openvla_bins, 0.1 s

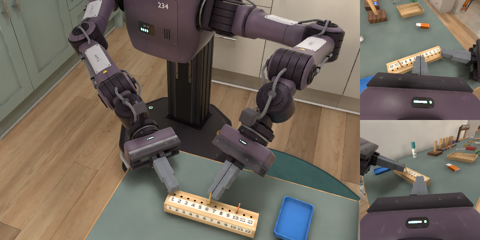R -16 130 755, 45 71 -53, -89 31 -34, 0. L 69 137 726, -57 82 -4, -71 -46 54, 0. Camera 1447, 0 -74 -68

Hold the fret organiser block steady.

128 128 128 128 128 128 0 128 128 129 128 128 128 0
